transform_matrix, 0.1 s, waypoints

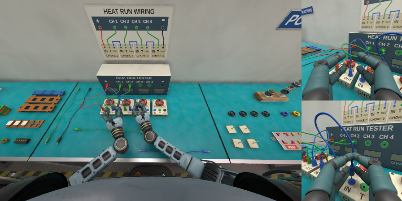R 494 90 90, 91 42 2, 42 -91 3, 0, tips 19 -2 130, 19 7 132, -19 11 130, -19 -11 130. L 443 234 126, 90 43 3, 43 -90 4, 24, tips 19 20 131, 19 -20 131, -19 -20 131, -19 20 131. Base. Head 0 53. Camera 126 1 631, 60 0 -80, 0 -100 0
right matrix: -0.029 0.421 0.906 0.494 0.016 -0.906 0.422 0.090 0.999 0.027 0.019 0.090; gripper: 0.000; thumb: 0.019 -0.002 0.130; index: 0.019 0.007 0.132; middle: -0.019 0.011 0.130; ring: -0.019 -0.011 0.130
left matrix: -0.041 0.428 0.903 0.443 0.025 -0.903 0.429 0.234 0.999 0.040 0.026 0.126; gripper: 0.024; thumb: 0.019 0.020 0.131; index: 0.019 -0.020 0.131; middle: -0.019 -0.020 0.131; ring: -0.019 0.020 0.131
base: 0.000 0.000 0.000
head: -0.001 0.920

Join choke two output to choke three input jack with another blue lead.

right matrix: -0.037 0.423 0.905 0.490 0.021 -0.906 0.424 0.088 0.999 0.034 0.024 0.084; thumb: 0.019 0.035 0.098; index: 0.019 -0.042 0.074; middle: -0.019 -0.036 0.081; ring: -0.019 0.037 0.081
left matrix: -0.037 0.419 0.907 0.443 0.020 -0.907 0.420 0.234 0.999 0.033 0.025 0.126
head: -0.002 0.919
